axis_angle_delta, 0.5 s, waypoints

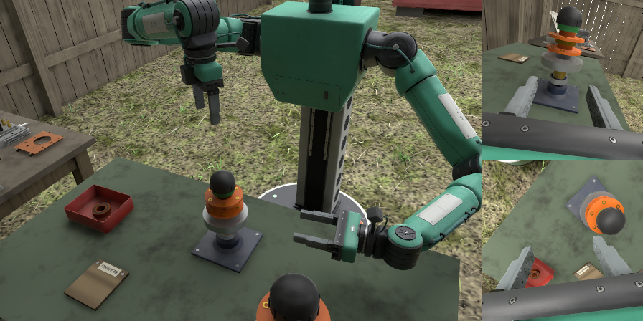R 594 -66 337, 0 0 -100, 54 84 0, 80. L 634 196 123, 18 -98 0, -98 -18 0, 66. Base. Camera 1201 392 715, -70 -43 -57, -50 87 -4

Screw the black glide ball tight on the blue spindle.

done
